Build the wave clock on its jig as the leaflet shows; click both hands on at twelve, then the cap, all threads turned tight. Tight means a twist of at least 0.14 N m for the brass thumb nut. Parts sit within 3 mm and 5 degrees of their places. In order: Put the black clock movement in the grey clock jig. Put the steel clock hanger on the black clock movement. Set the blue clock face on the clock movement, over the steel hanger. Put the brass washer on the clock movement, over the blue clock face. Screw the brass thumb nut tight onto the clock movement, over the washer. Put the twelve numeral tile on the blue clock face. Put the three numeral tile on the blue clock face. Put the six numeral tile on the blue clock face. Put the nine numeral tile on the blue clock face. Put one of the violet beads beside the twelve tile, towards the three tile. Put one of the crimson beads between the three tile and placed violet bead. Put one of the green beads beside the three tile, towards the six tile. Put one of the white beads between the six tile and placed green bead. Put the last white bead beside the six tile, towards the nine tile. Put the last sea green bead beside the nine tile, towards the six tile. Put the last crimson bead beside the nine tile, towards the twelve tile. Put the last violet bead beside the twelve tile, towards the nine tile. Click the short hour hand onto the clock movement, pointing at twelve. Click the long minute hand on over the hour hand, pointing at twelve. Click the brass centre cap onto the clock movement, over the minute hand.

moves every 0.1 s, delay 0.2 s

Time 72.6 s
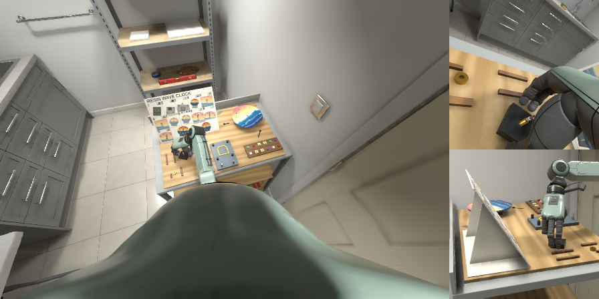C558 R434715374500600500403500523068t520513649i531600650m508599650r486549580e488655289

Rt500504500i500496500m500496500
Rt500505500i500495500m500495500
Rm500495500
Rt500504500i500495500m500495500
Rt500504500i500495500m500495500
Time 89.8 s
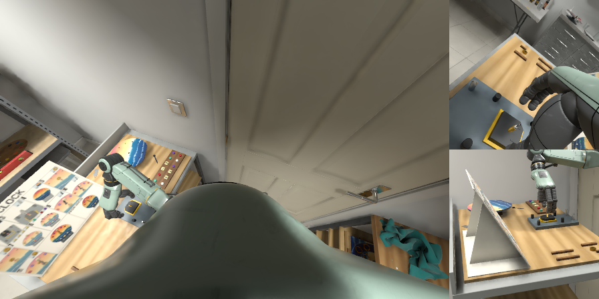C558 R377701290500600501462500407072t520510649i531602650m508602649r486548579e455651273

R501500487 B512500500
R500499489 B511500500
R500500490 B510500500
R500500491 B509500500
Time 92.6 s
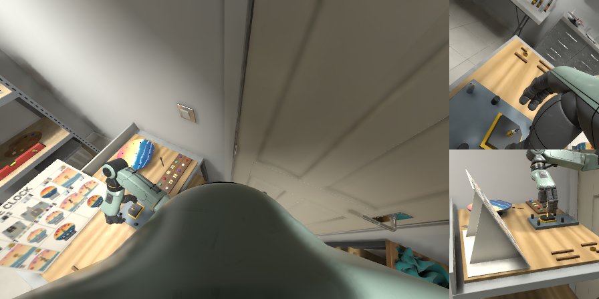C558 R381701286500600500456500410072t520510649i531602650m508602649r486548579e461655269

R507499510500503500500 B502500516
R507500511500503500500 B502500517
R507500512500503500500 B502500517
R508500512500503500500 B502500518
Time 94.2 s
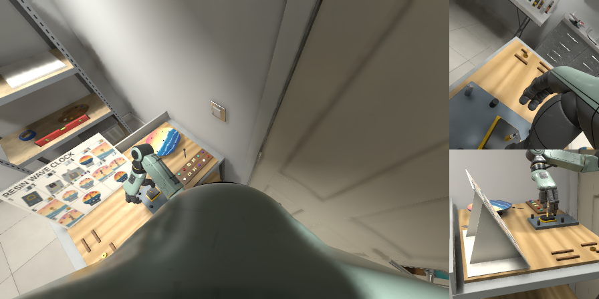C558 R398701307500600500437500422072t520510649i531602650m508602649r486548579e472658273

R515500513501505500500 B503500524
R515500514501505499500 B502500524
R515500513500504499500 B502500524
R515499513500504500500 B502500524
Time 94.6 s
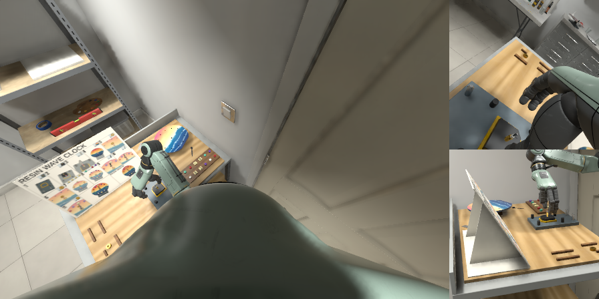C558 R404701313499600500432500427072t520510649i531602650m508602649r486548579e475659274

R516500513500505500500 B503500525
R517500513500505500500 B503500525
R517500513500505500500 B502500525
R517500512500505499500 B502500524
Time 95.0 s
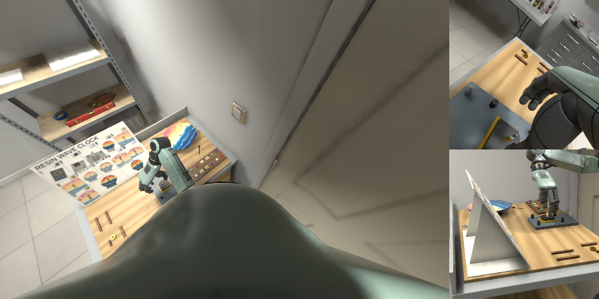C558 R411701320500600500427500432072t520510649i531602650m508602649r486548579e479659275

R517500511500505499500 B503500524
R517500512500505500500 B503500524
R518500512500505500500 B502500525
R518500511501505500500 B502500525
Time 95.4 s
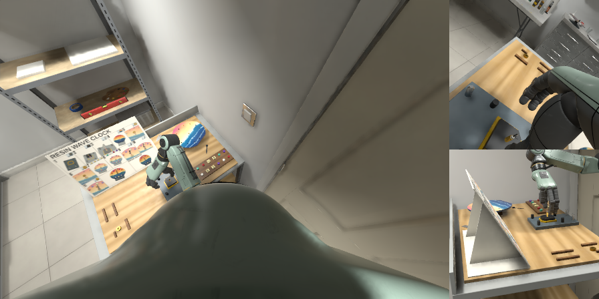C558 R419701325500600500421500438072t520510649i531602650m508602649r486548579e482660275

R518500509501505500500 B502500524
R518500509500505499500 B503500523
R518500510500504499500 B503500523
R518500510500504500500 B502500524
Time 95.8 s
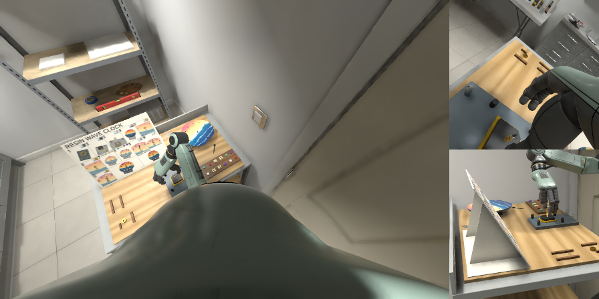C558 R427701330499600500417500445072t520510649i531602650m508602649r486548579e486661274

R518500509500505500500 B502500524
R518500508500505499500 B502500523
R518500508500505499500 B502500522
R518500508500504500500 B502500521
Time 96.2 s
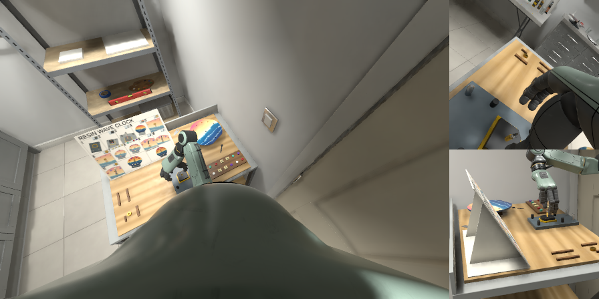C558 R435701334499600500413500451072t520510649i531602650m508602649r486548579e489661274

R518500507500504500500 B503500521
R518500507500505500500 B502500521
R517500506500504500500 B502500521
R516500505500504499500 B502500520
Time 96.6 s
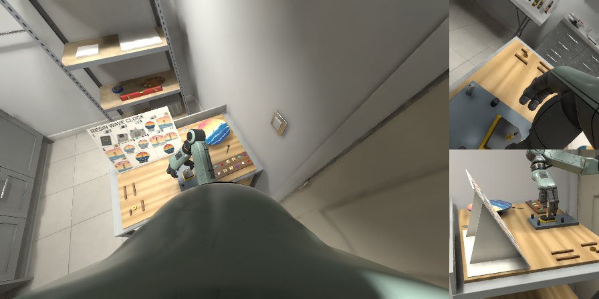C558 R443701337500600500410500457072t520510649i531602650m508602649r486548579e492661274

R517500505500504499500 B502500519
R517500505500504500500 B502500519
R516500505500504500500 B502500518
R515500504500504499500 B502500517
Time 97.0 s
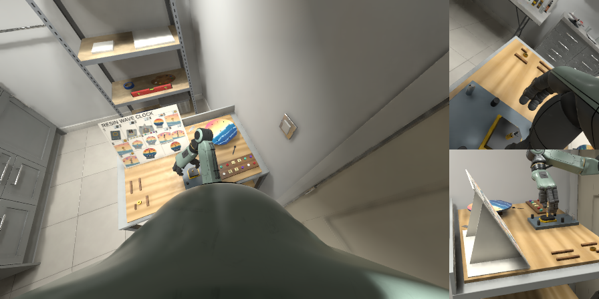C558 R451701340500600500407500463072t520510649i531602650m508602649r486548579e494662274

R515500504500503499500 B502500517
R515500504500503500500 B501500517
R514500504500504500500 B501500515
R513499503500504500500 B502500514
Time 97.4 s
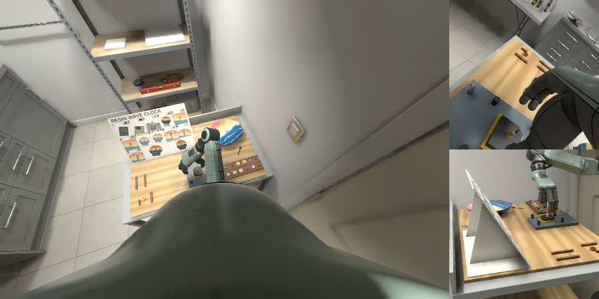C558 R458701342500600500405500469072t520510649i531602650m508602649r486548579e496662273

R513499502500503500500 B502500514
R513500502500502500500 B501500513
R511501502500502499500 B501500512
R511500502500503499500 B501500512
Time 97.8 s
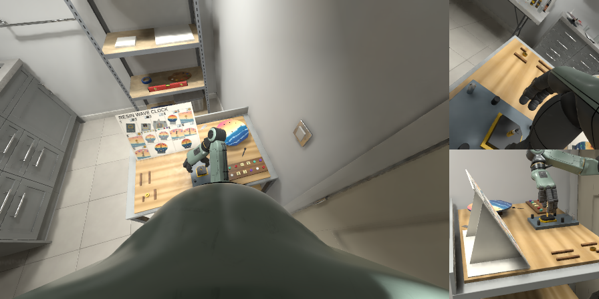C558 R464701343500600500404500473072t520510649i531602650m508602649r486548579e498662273

R510500502500503500500 B501500511
R509500502500502500500 B501500510
R510500501500502500500 B501500509
R509500501500502500500 B501500508
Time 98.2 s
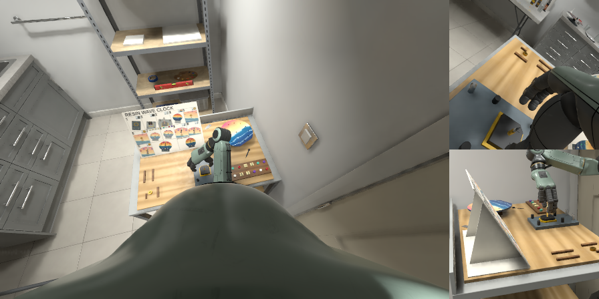C558 R469701344500600500402500478072t520510649i531602650m508602649r486548579e500662272

R507500501500502500500 B501500507
R507500501 B501500506
R506500501500501499500 B500500505
R505500501500501499500 B500500504
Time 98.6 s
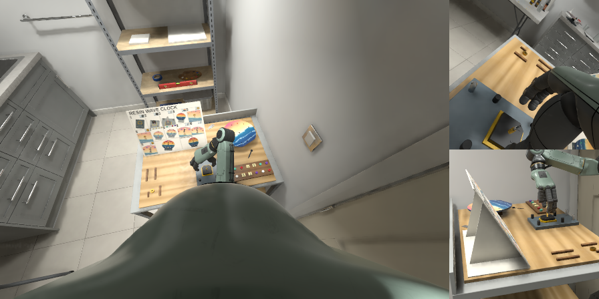C558 R473701345500600500402500481072t520510649i531602650m508602649r486548579e501662272

R505500500500501500500 B500500504
R504500500500501500500
R503500500500501500500 B500500502
R502500501
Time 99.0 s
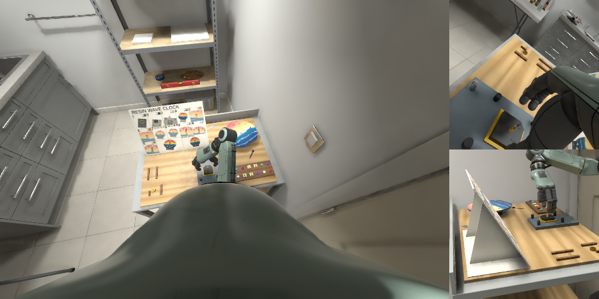C558 R476701345500600500402500482072t520510649i531602650m508602649r486548579e501662272

R502500501
R502500500500501500500
hold
hold
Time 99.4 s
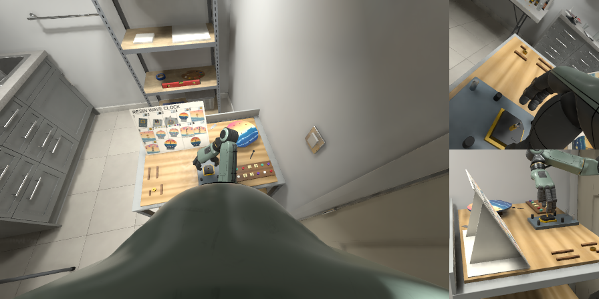C558 R477701346500600500401500483072t520510649i531602650m508602649r486548579e502662272

hold
hold
Rt500496501i498506501m499489497
Rt499488501i494513501m498469483
Rt499481499i491519499m498457461
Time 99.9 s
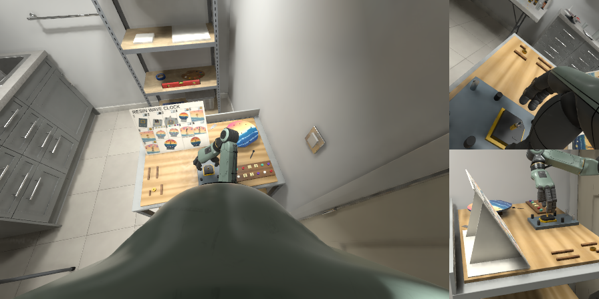C558 R477701345500600500401500484072t520510649i531602650m508602649r486548579e502662272

Rt500482498i493516498m500463448
Rt500488498i494510498m501481459
Rm501495483
Rm501499493
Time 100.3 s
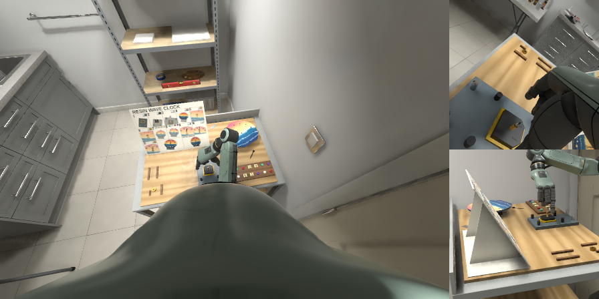C558 R477701345500600500401500484079t519490648i522623649m507555603r486548579e502662272

hold
R502500503500502500500t501502501i500497501
R505500510500505500500t501506501i500494501
R508500518500509500500t500509501i500491501
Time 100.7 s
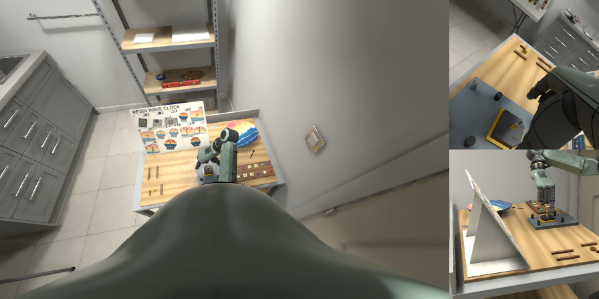C558 R477701346500600500401500485081t519487648i520623649m508552591r486548579e502662272

R511500525500513500500t500511501i500490500
R514500530500516500500t500509501i500490500
R515500532500517500500t500506500i500490500
R516499533501517500500t500504499i500490497
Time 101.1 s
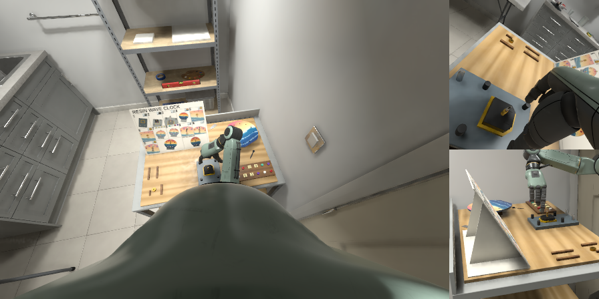C558 R481701354500600499400500501066t520497649i520612650m508552590r486548579e503661275

R515500532501517500500t500502498i500489491
R515500532501517499500t500505499i501490486
R514499533501517499500t500508499i502491483
R512499536501517500500t500509496i502491489
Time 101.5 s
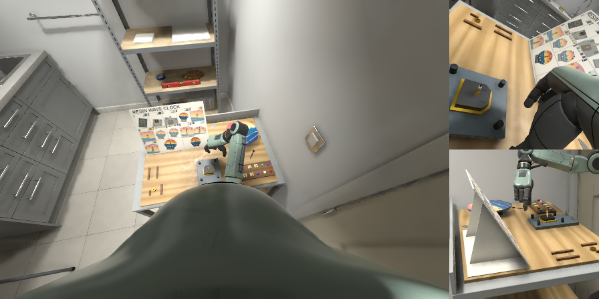C558 R488701369500600499404500527052t520503649i520597644m508552590r486548579e506659282

R509500541501517500500t500510489i501491494
R505500545501516500500t501511483i500496499
R501500546501513499500t502510484i501496500
R498499542501511499500t502510490i501496500
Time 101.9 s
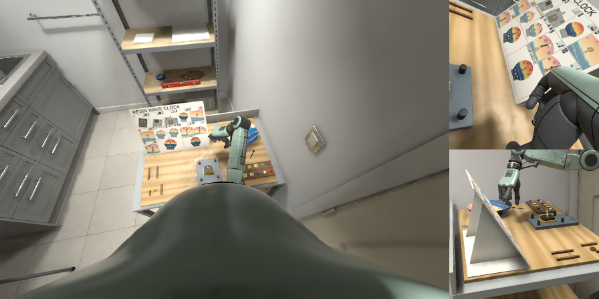C558 R493701386499600499414500551034t520516642i522585630m508552590r486548579e508655290

R497499533501509500500t501510496
R498499522502506500500t499500501i500498499m500500499
R500499510t499495501i499499500
R500500502t500497499
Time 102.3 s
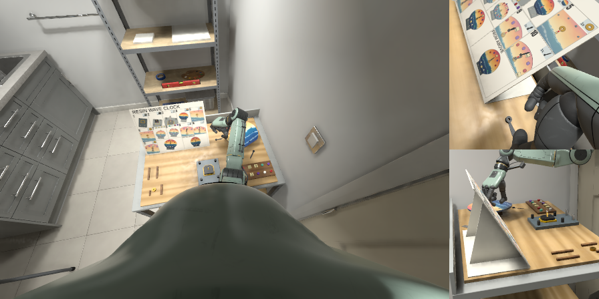C558 R493701403499600499423500564019t522528629i523581630m508552590r486548579e508648302

Rt501503498
Rt501503499
Rt500504500
Rt500501500i500499500
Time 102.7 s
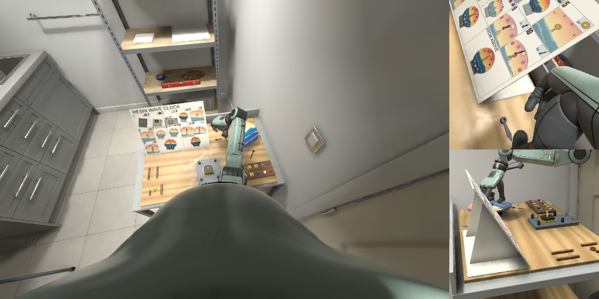C558 R493701404500600500424500565021t522526629i523581631m508552589r486548579e508647303

Ri500501500
Rt500503500i500501500
R500499500t500504499i500497499r500500499e500505500
Rt501507498i501493497m500500496r500500497e500508501
Rt500501500i500501500m500500501r500500501e500509501
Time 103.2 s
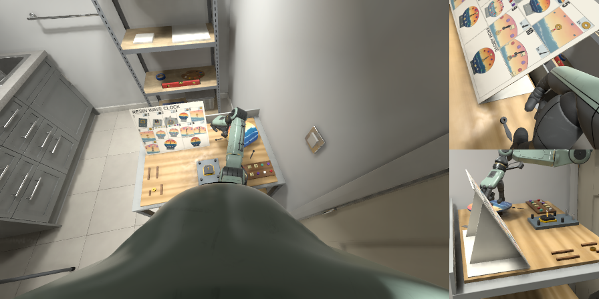C558 R493701404500600500424500565018t522529629i523581631m508552589r486548579e508647303

Ri500503501m500500501r500500501e500509501
Re500511501
Re500512502
Re500513502
